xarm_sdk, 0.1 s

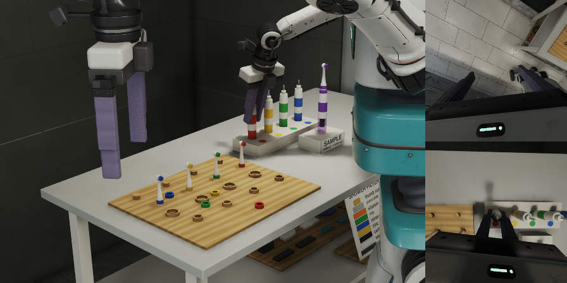R 402 -571 101, 20 -19 -96, -68 -73 0, 24. L 469 424 392, 0 0 -100, 0 -100 0, 128. Base. Camera 178 1340 769, 16 -92 -36, -99 -17 -2
right.set_servo_cartesian([401.9, -570.9, 100.7, -179.9, -15.9, -42.9])
right.set_gripper_position(161)
left.set_servo_cartesian([469.0, 423.7, 391.8, 179.9, -0.1, 0.1])
left.set_gripper_position(850)
base.move(0.0, 0.0, 0.0)

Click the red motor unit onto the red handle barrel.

right.set_servo_cartesian([400.7, -570.2, 80.8, -179.7, -15.5, -42.9])
right.set_gripper_position(3)
left.set_servo_cartesian([470.4, 421.7, 391.8, 180.0, 0.0, 0.1])
base.move(-0.1, 0.0, 0.0)
